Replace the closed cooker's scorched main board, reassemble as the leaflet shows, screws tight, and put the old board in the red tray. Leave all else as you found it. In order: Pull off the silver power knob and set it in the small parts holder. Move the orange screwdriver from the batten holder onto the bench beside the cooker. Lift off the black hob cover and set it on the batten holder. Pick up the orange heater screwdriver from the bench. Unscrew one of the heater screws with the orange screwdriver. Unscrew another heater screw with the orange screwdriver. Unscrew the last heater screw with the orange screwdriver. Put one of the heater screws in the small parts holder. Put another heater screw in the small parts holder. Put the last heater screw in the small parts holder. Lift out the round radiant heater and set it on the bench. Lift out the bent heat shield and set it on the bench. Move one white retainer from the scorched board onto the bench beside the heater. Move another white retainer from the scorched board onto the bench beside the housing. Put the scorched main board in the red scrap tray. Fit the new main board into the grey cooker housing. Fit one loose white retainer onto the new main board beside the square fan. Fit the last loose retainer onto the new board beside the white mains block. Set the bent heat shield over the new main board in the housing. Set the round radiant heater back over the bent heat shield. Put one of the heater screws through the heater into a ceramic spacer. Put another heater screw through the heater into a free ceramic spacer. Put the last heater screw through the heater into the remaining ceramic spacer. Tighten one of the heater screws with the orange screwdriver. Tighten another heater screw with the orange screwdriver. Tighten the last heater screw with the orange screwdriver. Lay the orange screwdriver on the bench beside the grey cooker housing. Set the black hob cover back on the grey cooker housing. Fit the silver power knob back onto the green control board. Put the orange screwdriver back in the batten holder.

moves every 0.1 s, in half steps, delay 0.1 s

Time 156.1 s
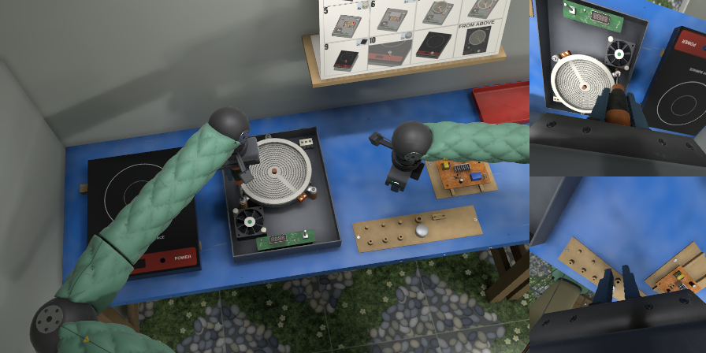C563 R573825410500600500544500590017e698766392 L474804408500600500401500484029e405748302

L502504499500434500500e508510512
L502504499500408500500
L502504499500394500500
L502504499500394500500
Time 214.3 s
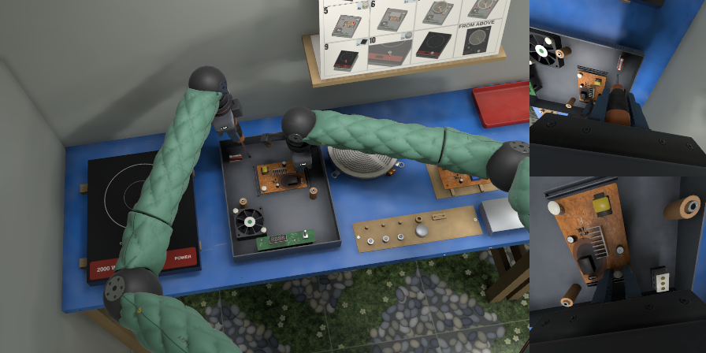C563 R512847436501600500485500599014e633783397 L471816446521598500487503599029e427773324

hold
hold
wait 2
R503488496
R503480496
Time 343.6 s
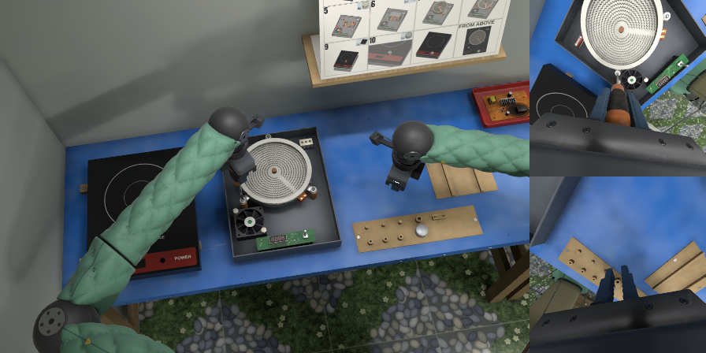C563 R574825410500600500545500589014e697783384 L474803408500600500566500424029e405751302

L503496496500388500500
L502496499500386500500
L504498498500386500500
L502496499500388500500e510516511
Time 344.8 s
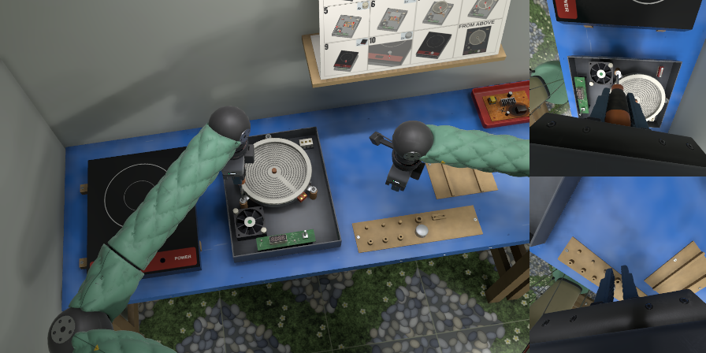C563 R574825410500600500545500589014e697783385 L474803408500600500495500600029e408762301

L504508498500514500500
L504502498500538500500
L503502496500570500500e500486509
L501502497500598500500
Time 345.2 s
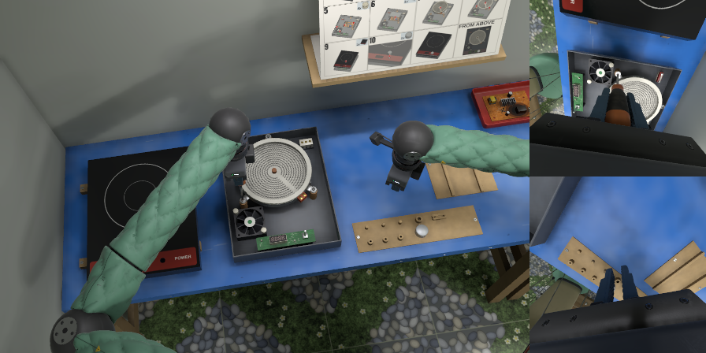C563 R574825410500600500545500589014e697783385 L474804408499600500497500600029e408762301

L502502499500612500500
L502502499498616501500
L502502499500618500500
L504502498500618500500e501484511
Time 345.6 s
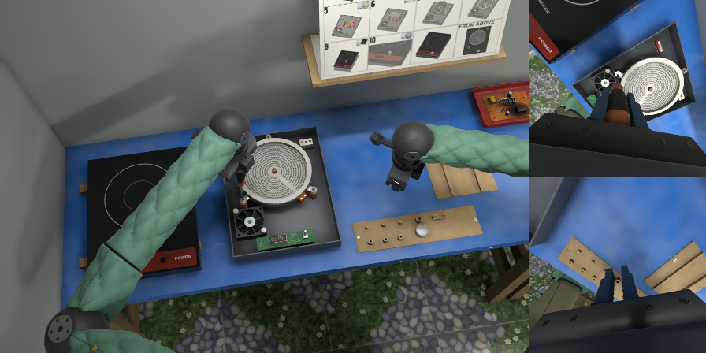C563 R574825410500600500545500589014e697783384 L474804408500600500566500575029e407758301

L504502498500614500500
L504502498500616500500
L504502498500616500500
L504502498500616500500e501488511
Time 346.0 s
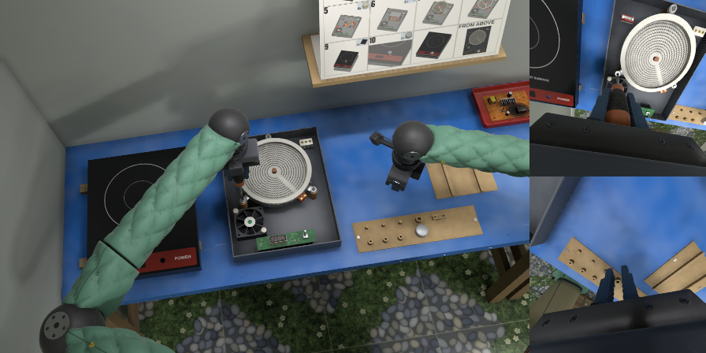C563 R574825410500600500545500589014e697783384 L474804408500600500600500502029e406755301

L503502496500616500500
L503502496500616500500
L503502496500618500500
L502502499500618500500e505490513
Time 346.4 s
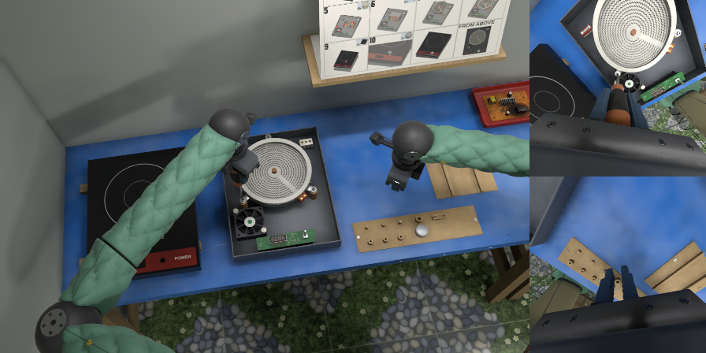C563 R574825410500600500545500589014e696783384 L474804408500600500569500428029e405752302

L502502499500614500500
L503502496500614500500
L503502496500616500500e503492510
L503502496500616500500
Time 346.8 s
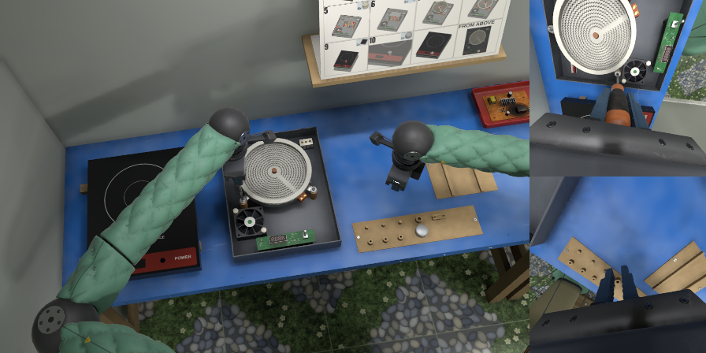C563 R574825410500600500545500589014e697783384 L474804408500600500494500400029e405749302

L502502499500616500500
L504502498500618500500e504492512
L503502496500616500500
L503502496500610500500
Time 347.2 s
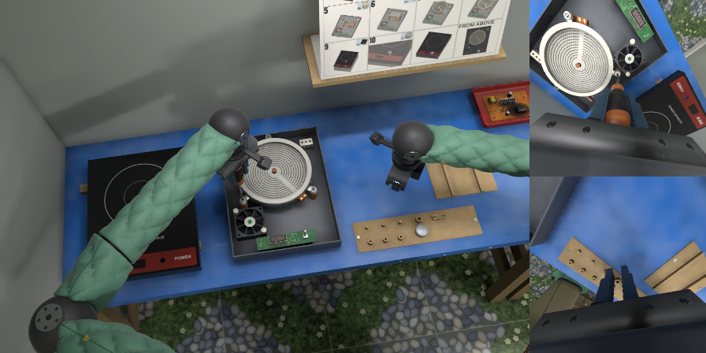C563 R574825410500600500545500589014e697783384 L474804408500600500422500437029e405746303

L501502497500568500500
L502502499500526500500
L504502498500506500500
hold
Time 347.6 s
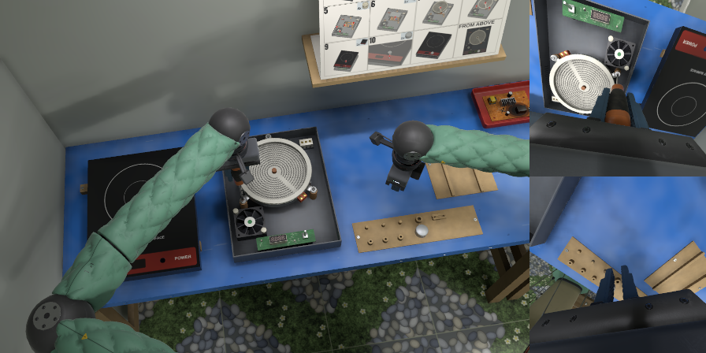C563 R574825410500600500545500589014e697783384 L474804408500600500401500484029e404745303

L503500496
L501494497
L501486497500498500500
L504484498500482500500
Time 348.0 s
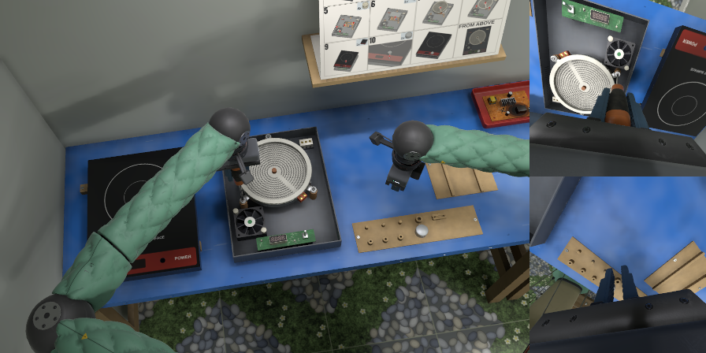C563 R574825410500600500545500589014e697783384 L474804408500600500401500484029e404745302

L504488498500462500500
L504496498500430500500e505504511
L504496498500404500500
L502496499500390500500
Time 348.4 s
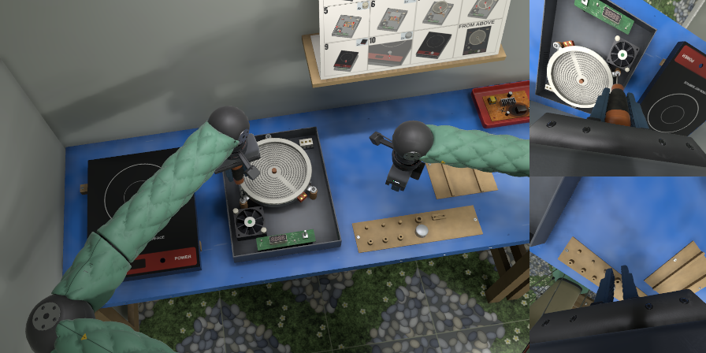C563 R574825410500600500545500589014e697783384 L474803408500600500410500457029e404745302

L502496499500386500500
L502498499500386500500
L504496498500388500500e507510510
L503496496498388501500
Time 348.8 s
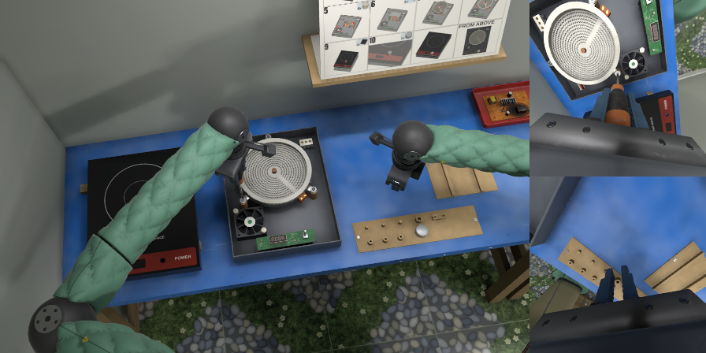C563 R574825410500600500545500589014e697783385 L474803408501600500470500405029e404748302

L501496497498386501500
L504498498500386500500
L503496501501384502500
L502496499500384500500e511516512
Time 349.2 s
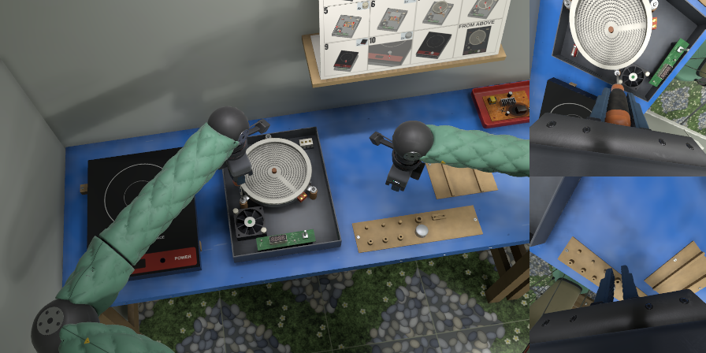C563 R574825410500600500545500589014e697783384 L474803408501600500548500412029e405750302

L501496497500388500500
L501496497500386500500
L503498496500388500500e510518511
L504496498500388500500
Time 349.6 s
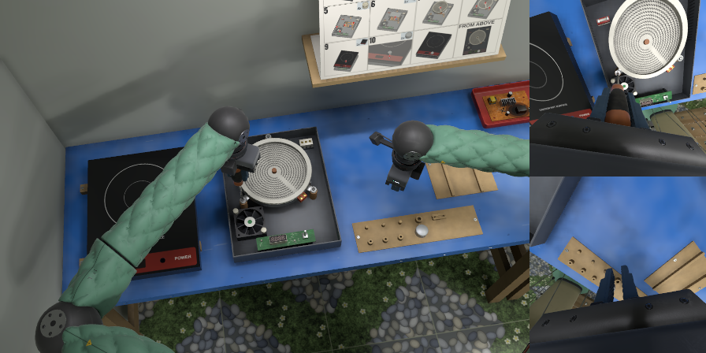C563 R574825410500600500545500589014e697783384 L474803408500600500597500477029e406753301

L502496499500388500500
L502496499500386500500e510518511
L504496498500386500500
L504496498500386500500
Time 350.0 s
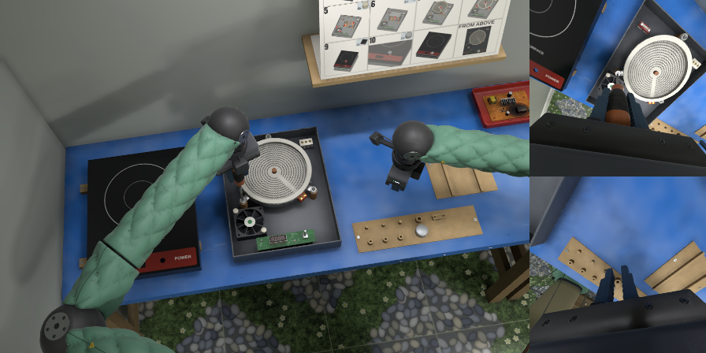C563 R574825410500600500545500589014e697783384 L474803408500600500583500556029e406756301

L504496498500386500500
L503498496500386500500e512518510
L502498499501392502500
L502504499501432502500
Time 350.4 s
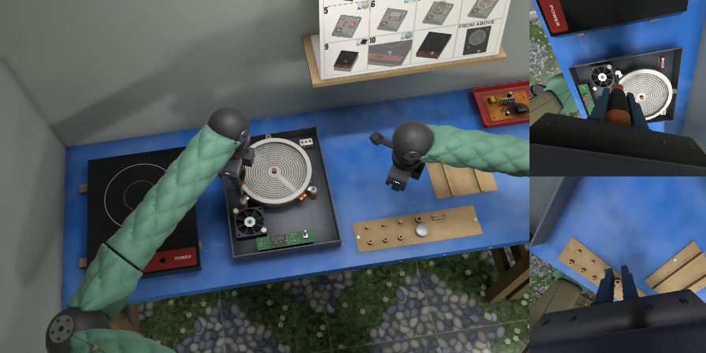C563 R574825410500600500545500589014e697783384 L474803408500600500515500599029e407760301

L504512498500476500500
L502508499500512500500
L501502497500538500500
L501502497500566500500
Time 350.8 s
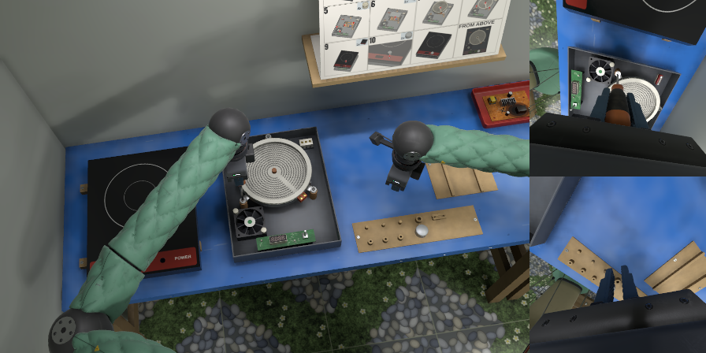C563 R574825410500600500545500589014e697783384 L474804408500600500489500599029e408761301

L502502499500588500500e501488511
L502502499498600501500
L504502498500602500500
L503502496500602500500
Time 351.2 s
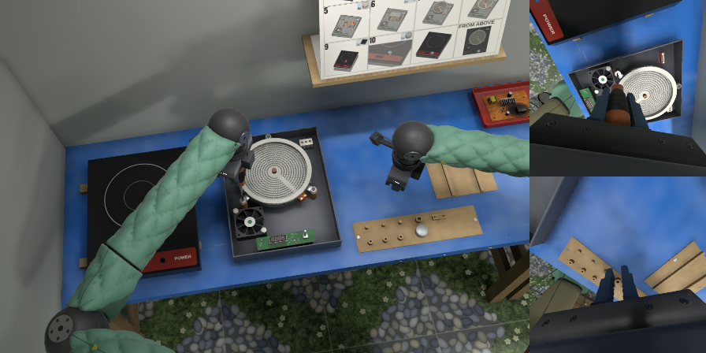C563 R574825410500600500545500589014e697783384 L474804408500600500544500590029e407758301

L503502496500602500500e501488511
L504502498500600500500
L504502498500602500500
L504502498500600500500
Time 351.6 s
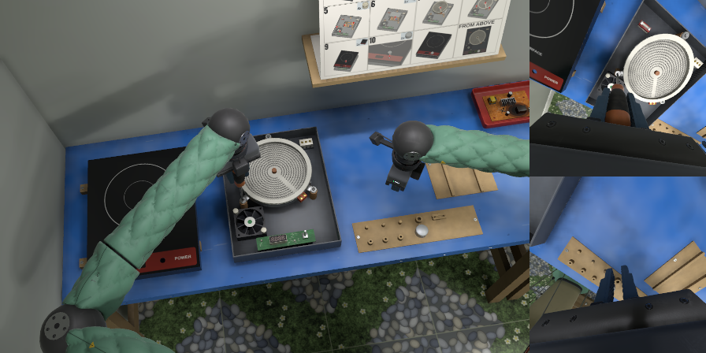C563 R574825410500600500545500589014e696783384 L474804408500600500593500537029e406755301

L501502497500602500500e503490510
L501502497500604500500
L504502498500604500500
L504502498500604500500
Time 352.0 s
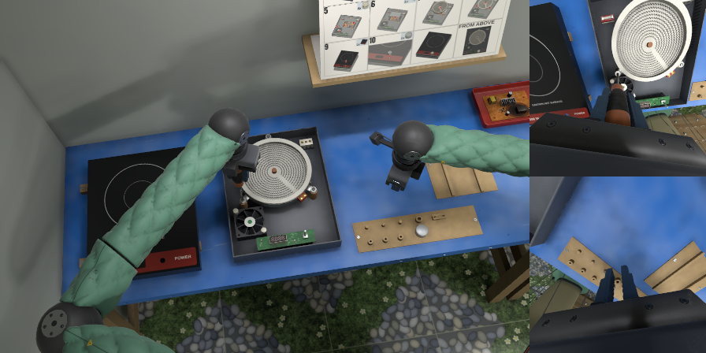C563 R574825410500600500545500589014e697783384 L474804408500600500595500467029e406753302

L504502498500596500500e504492512
L501502497502562499500
L503502496502528499500
hold
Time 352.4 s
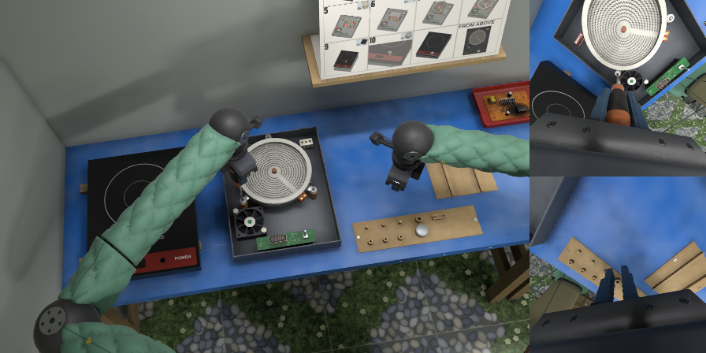C563 R574825410500600500545500589014e697783384 L474804408500600500559500419029e405750302

hold
L502502499500532500500
L504502498500556500500
L504502498500544500500
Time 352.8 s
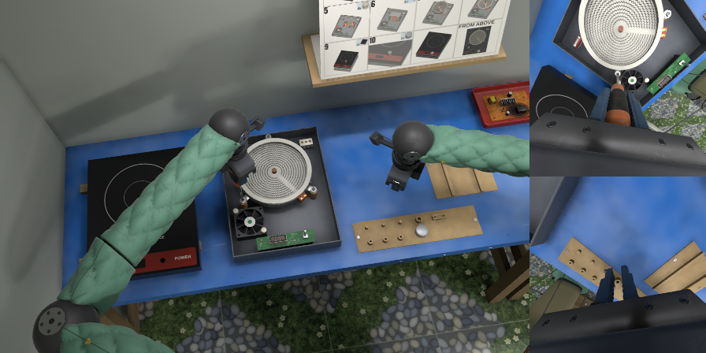C563 R574825410500600500545500589014e697783384 L474804408500600500552500414029e405750302

L503502496500520500500
hold
hold
L503502496500506500500
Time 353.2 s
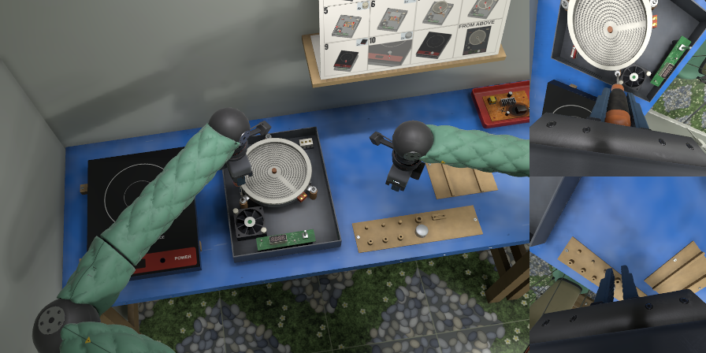C563 R574825410500600500545500589014e697783384 L474804408500600500536500407029e405750302

L503502496500518500500
L504502498500544500500
L504502498500564500500e504494512
L504502498500572500500
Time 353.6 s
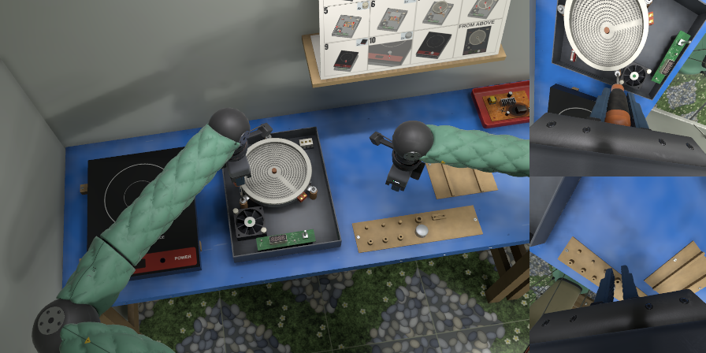C563 R574825410500600500545500589014e697783384 L474804408500600500524500403029e405750302

L501502497500562500500
L501502497500536500500
hold
hold
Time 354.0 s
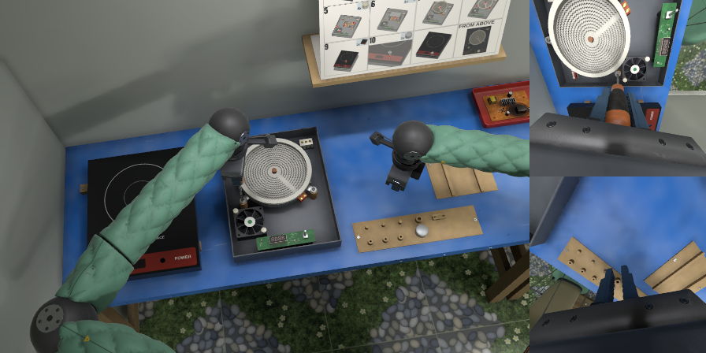C563 R574825410500600500545500589014e697783384 L474804408500600500489500401029e405748302

L503500496500494500500
L503498496500480500500
L503496496500482500500
hold
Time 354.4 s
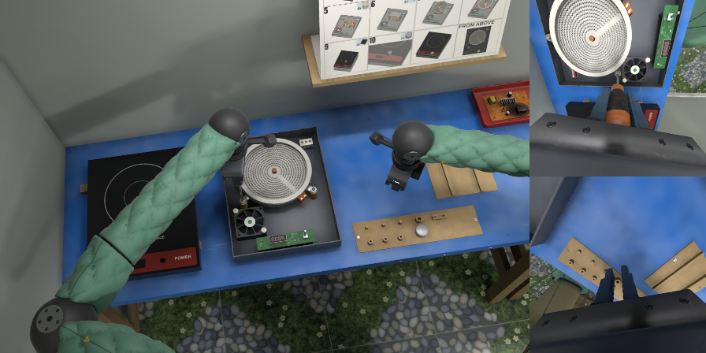C563 R574825410500600500545500589014e697783384 L474805408500600500496500400029e405748302

hold
L504468498
L504442503500498500500
L509442518500492500500
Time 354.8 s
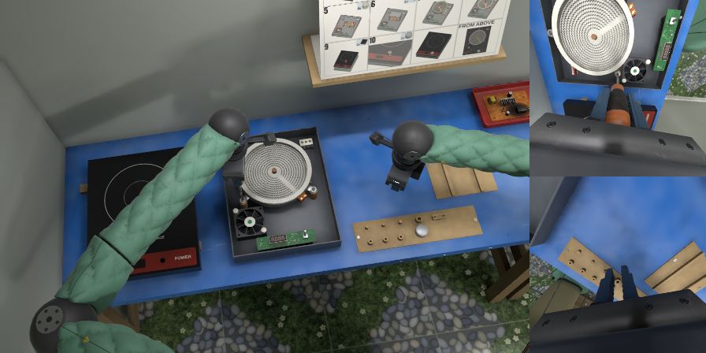C563 R574825410500600500545500589014e697783384 L474803408500600500499500400029e405748302

L517462538500484500500
L524478562498474501500e537498569
L530490577500466500500e547504579
L532498580501464502500e552508581
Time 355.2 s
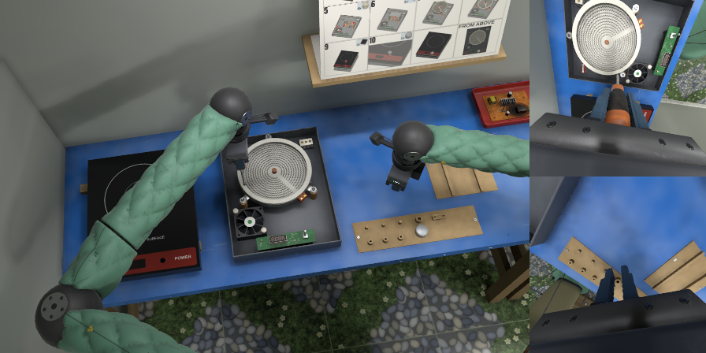C563 R574825410500600500545500589014e697783384 L477794416501600500510500401029e408745310

L532498580501466502500e557512581
L533494582503464501500e559506580
L532494580503464501500
L530494581502464499500
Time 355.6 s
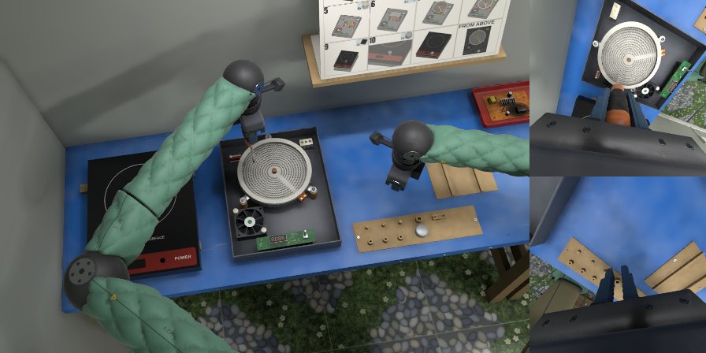C563 R574825410500600500545500589014e697783384 L483794433500600499536499407029e418746324

L532496580500466500500
L529498575501468502500
L528502569501470502500
L516512546503478501500
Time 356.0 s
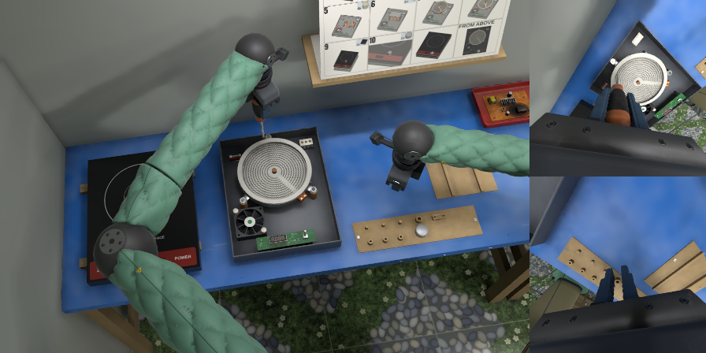C563 R574825410500600500545500589014e697783384 L489794450500600499558499418029e430747338

L508520521502482499500
L501514502502458499500e518512513
L499502498500424500500
L498498496501404502500
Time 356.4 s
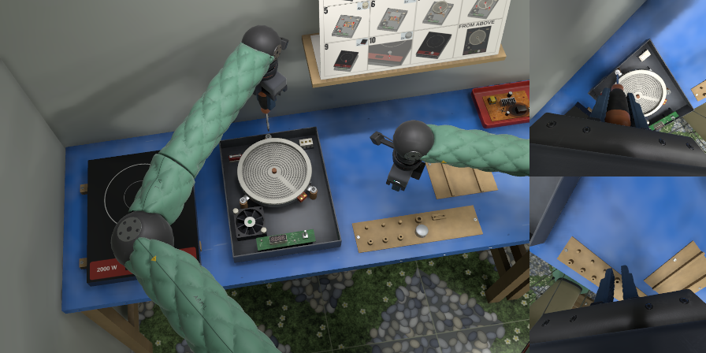C563 R574825410500600500545500589014e697783384 L492798457500600500574500432029e435748343

L501498497500402500500
L499498498500402500500e518520509
L499496498500404500500
L499496498500402500500e515514508
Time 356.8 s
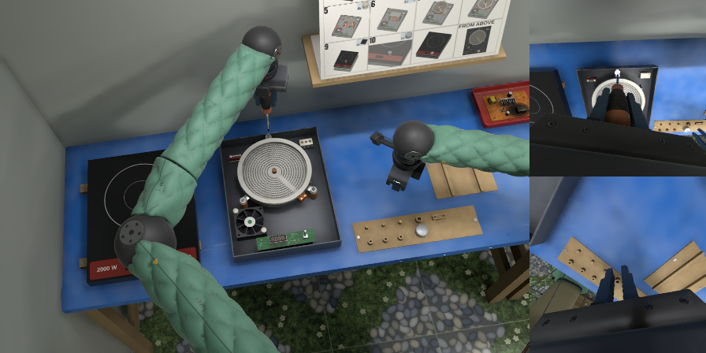C563 R574825410500600500545500589014e697783384 L492798457500600500600500497029e436752343

L501498497500400500500
L501496497500400500500
L501496497500402500500
L499496498501402502500e518516509
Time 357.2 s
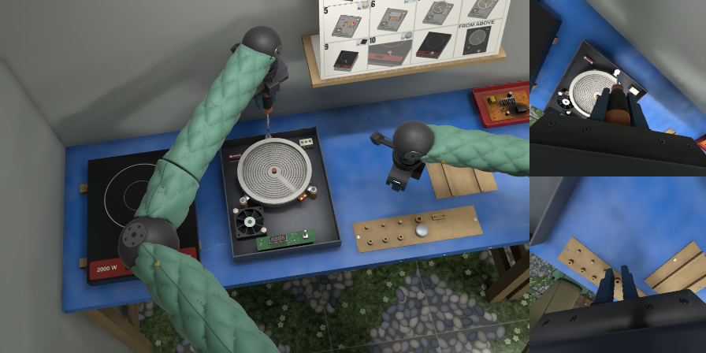C563 R574825410500600500545500589014e697783384 L492798457500600500578500563029e437755343

L500498496500410500500
L501496497500440500500
hold
hold
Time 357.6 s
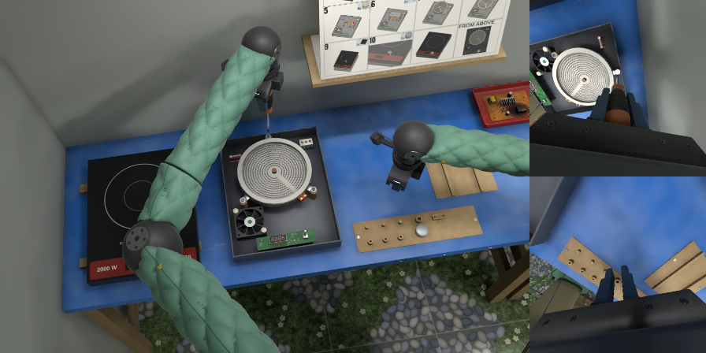C563 R574825410500600500545500589014e697783384 L492798457500600499528501596029e438758343

hold
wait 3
L498498496
L498498496500498500500
hold
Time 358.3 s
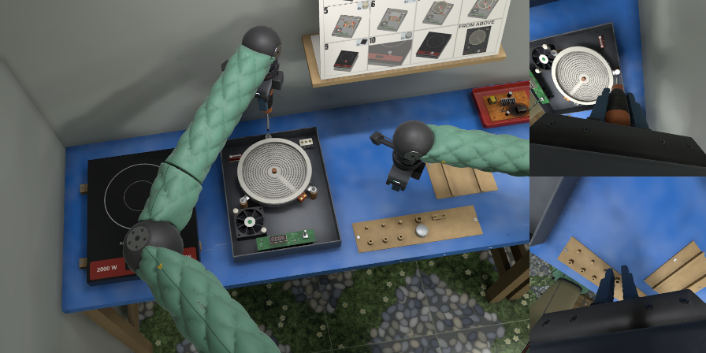C563 R574825410500600500545500589014e697783384 L491798457500600500527500596029e438758343

hold
L500512496
L502526495
L502526495
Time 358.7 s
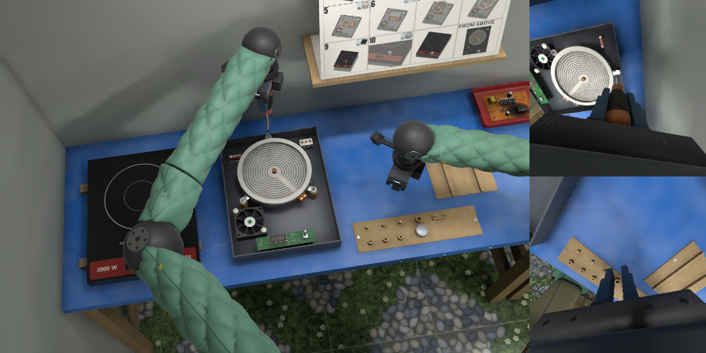C563 R574825410500600500545500589014e697783384 L491800457500600499526501596029e438758343

L501514497
L498508496
L500506496502504499500
L501506497502518499500
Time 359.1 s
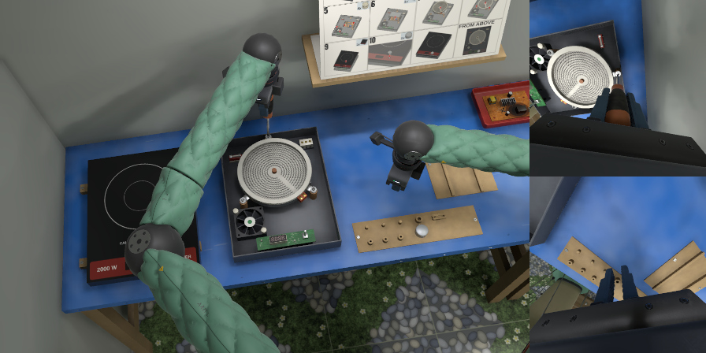C563 R574825410500600500545500589014e697783384 L491803457500600500527500596029e438761342

L501506497500536500500
L500506500500566500500e508488512
L500506500500590500500
L499506498500600500500
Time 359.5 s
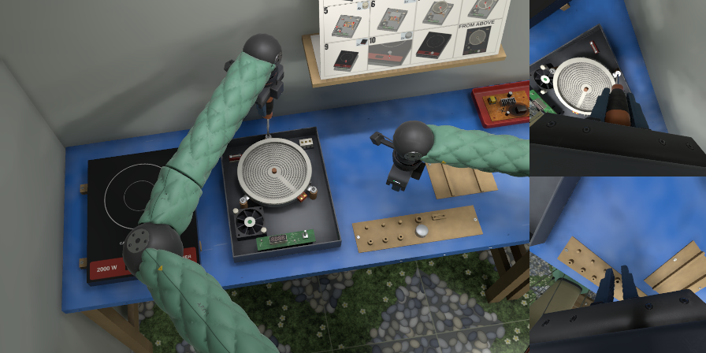C563 R574825410500600500545500589014e697783384 L492803457500600500557500582029e438759342

L501506497502604499500
L501504497502604499500e505488509
L501504497502602499500
L499504498502600499500
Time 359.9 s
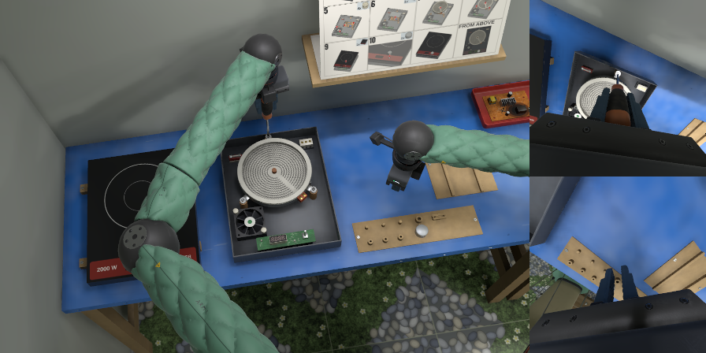C563 R574825410500600500545500589014e697783384 L492804457500600500598500522029e437755342

L499504498502604499500e505486511
L501504497500604500500
L501504497500602500500
L501504497502604499500
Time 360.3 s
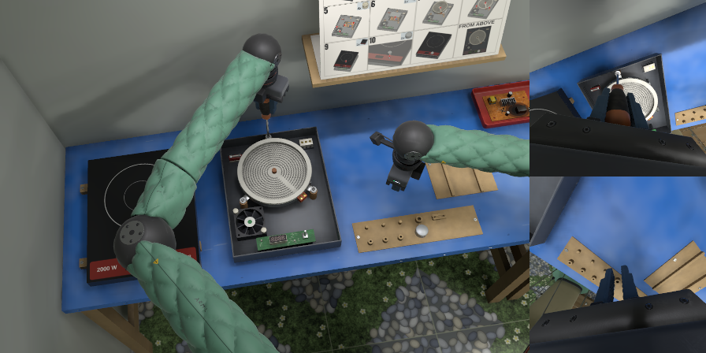C563 R574825410500600500545500589014e697783384 L492804457500600500587500450029e436751343

L501504497502602499500
L501504497502602499500e510494511
L501504497502602499500
L501504497502602499500
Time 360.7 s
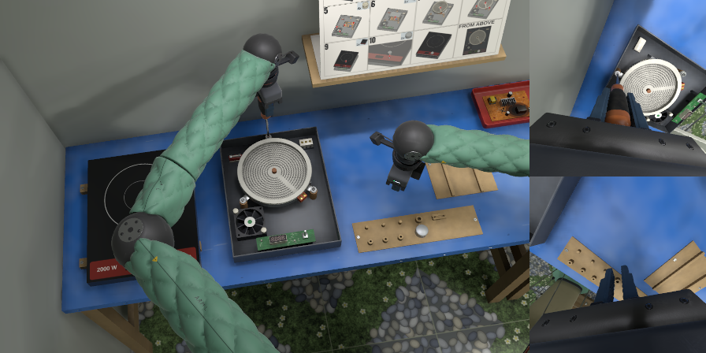C563 R574825410500600500545500589014e697783384 L492804457500600500530500405029e435749343

L501504497502602499500e511494512
L501504497500604500500
L501504497502596499500
L501504497502560499500
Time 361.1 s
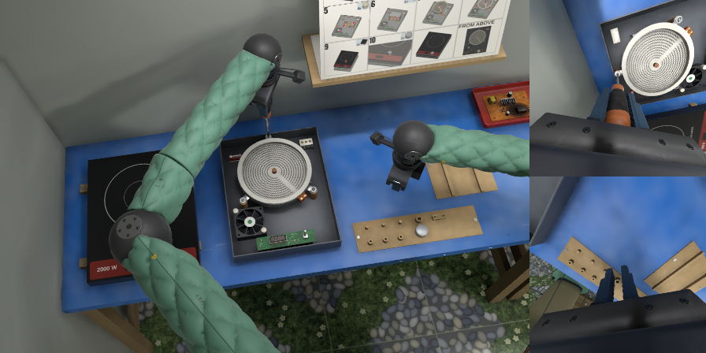C563 R574825410500600500545500589014e697783384 L492804457500600499458499409029e435746343

L499504498502526499500
hold
L501504497502500499500
L501502497
